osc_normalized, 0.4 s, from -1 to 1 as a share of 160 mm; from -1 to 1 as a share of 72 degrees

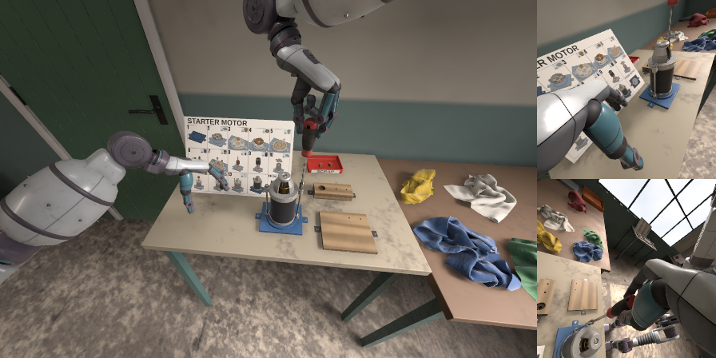R 643 -52 372, -18 2 -98, -53 -85 8, 12, tips 17 36 153, 24 81 155, 9 56 78. L 619 245 125, -18 -25 -95, -81 58 0, 111, tips 21 8 153, 34 -123 155, 9 -124 154. Base. Camera 207 8 609, 72 7 -69, 9 -100 0

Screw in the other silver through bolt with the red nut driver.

[0.008, -0.017, 0.040, -0.002, 0.003, 0.590, 0.99, 0.000, 0.000, 0.000, 0.000, 0.000, 0.000, 0.000, 0.000, 0.000, 0.000, 0.000, 0.000, 0.000, 0.000, 0.000, -0.86, 0.000, 0.000, 0.000, 0.000, 0.000, 0.000, 0.000, 0.000, 0.000, 0.000, 0.000, 0.000]
